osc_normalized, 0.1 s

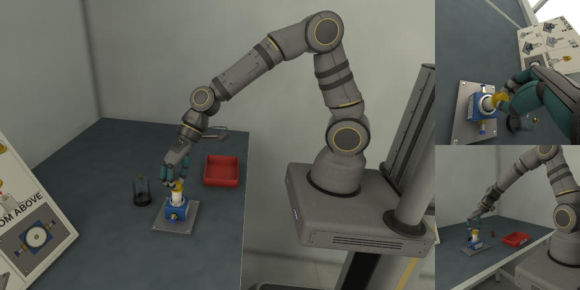R 490 125 957, -1 0 -100, 64 77 -1, 11, tips 11 27 104, 18 51 105, 3 50 104. Base. Camera 362 699 1371, 5 -89 -46, -100 -8 5

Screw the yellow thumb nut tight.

[0.000, 0.000, 0.000, 0.001, 0.001, -0.197, 1.00, 0.000, 0.000, 0.000, 0.000, 0.000, 0.000, 0.000, 0.000, 0.000, 0.000, 0.000, 0.000]
